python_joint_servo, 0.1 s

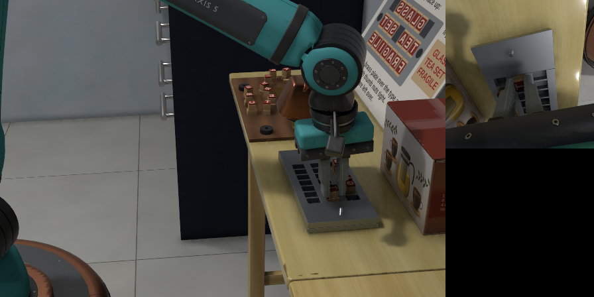R joints 7 8 109 7 61 -112, 709 -59 44, 6 11 -99, -98 -18 -8, 14. Camera 613 -1014 606, -7 88 -46, 100 7 -2
arm.servo_j([0.130, 0.139, 1.894, 0.129, 1.066, -1.950])
arm.gripper.move(0.014)

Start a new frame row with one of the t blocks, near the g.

arm.servo_j([0.085, 0.159, 1.878, -0.001, 1.098, -1.845])
arm.gripper.move(0.000)
